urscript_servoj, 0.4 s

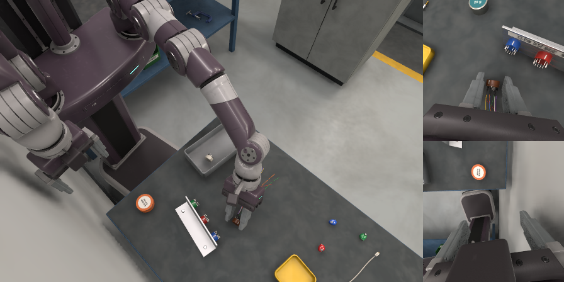R joints 13 2 3 128 0 47 -13, 330 -250 220, 0 0 -100, 0 -100 0, 94. L joints -18 84 -9 44 39 44 79, 655 -107 27, 21 -53 -82, -97 0 -25, 34. Torso joints 746. Camera 688 -265 754, -28 38 -88, 82 58 -1
servoj([0.2224, 0.0273, 0.0608, 2.2297, 0.0001, 0.8239, -0.2224]) # right
rq_move(0) # right
servoj([-0.3123, 1.4667, -0.1516, 0.7614, 0.6850, 0.7742, 1.3779]) # left
rq_move(163) # left
set_torso([0.746])

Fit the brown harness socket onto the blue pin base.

servoj([-0.3112, 1.4704, -0.1493, 0.7610, 0.6888, 0.7698, 1.3718]) # left
